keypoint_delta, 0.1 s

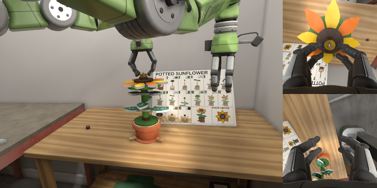R 239 123 505, 0 100 0, -48 0 -88, 49, tips 18 -33 147, 18 32 147, -18 32 146, -18 -32 147. L 3 99 731, 0 100 -1, -98 0 17, 36, tips 18 26 147, 18 -26 146, -18 -26 147, -18 26 146. Base. Camera 402, -2 26 97, 100 7 0

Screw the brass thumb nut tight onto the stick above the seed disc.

R500500500t500500500i500501500m500500500r500500500 L498500501495499494506499507i500500500m500500500r500500500 B500500500
